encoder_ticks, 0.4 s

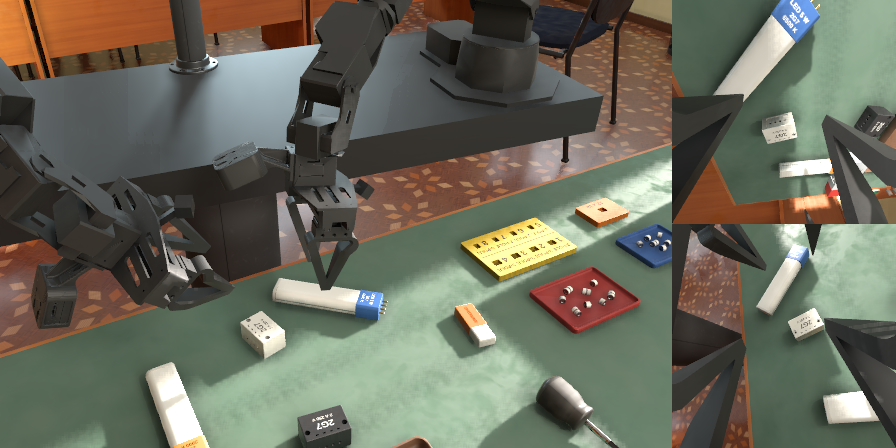R joints 33 35 93 56 53 81, 402 -88 118, -20 66 -73, 98 16 -12, 66. L joints 53 43 75 -2 51 -41, 395 30 82, 14 -14 -98, 98 -9 16, 66. Camera 921 -140 514, -78 29 -56, 35 94 -1
2423,2445,3112,2680,2651,2967,66,2655,2532,2903,2023,2626,1576,66

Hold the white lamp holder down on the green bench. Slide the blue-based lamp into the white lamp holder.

2447,2509,3018,2576,2650,2993,66,2698,2566,2850,1839,2818,1495,66
